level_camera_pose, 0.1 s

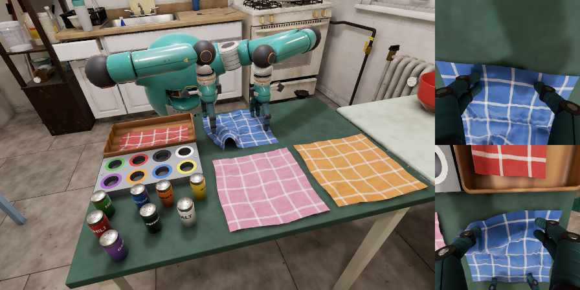R -53 425 689, 0 100 0, -21 0 98, 91, tips 0 -54 146, 12 54 147, -12 53 147. L 134 460 734, 1 100 -1, 22 -1 -98, 90, tips 0 54 145, 12 -53 146, -12 -52 147. Base. Camera 480, -4 61 79, 100 6 0
R487606422500600500479500598091t500500500i500500500m500500500 L533615433501600499522499402090t500500500i500500500m500500500 B500500500

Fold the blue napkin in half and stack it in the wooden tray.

R487606422500600500479500598090 L533616433t500499500
